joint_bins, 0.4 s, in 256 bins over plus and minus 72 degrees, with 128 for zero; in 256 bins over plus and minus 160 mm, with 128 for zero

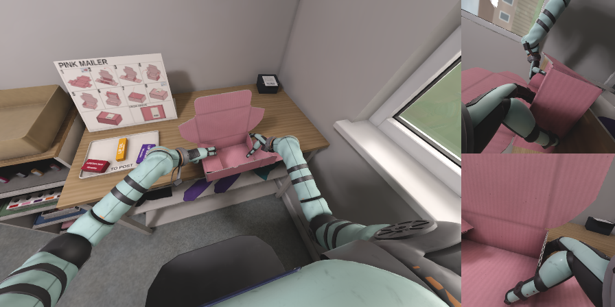R joints 15 17 7 95 64 -66 28, 534 -242 811, 17 58 -80, 98 -11 13, 81, tips 25 -11 103, 17 88 105, 3 84 105. L joints 40 24 -43 93 69 -48 -29, 498 -43 847, 39 -28 -88, -9 93 -34, 67, tips 13 0 105, 18 -80 106, 4 -79 105. Torso joints 252. Base. Camera 126 -23 1369, 56 -19 -80, -28 -96 3

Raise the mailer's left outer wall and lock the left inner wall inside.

128 128 128 128 128 128 128 222 128 128 128 128 128 128 128 128 128 127 126 127 121 132 137 115 211 128 128 128 127 128 128 128 128 128 128 128 128 128
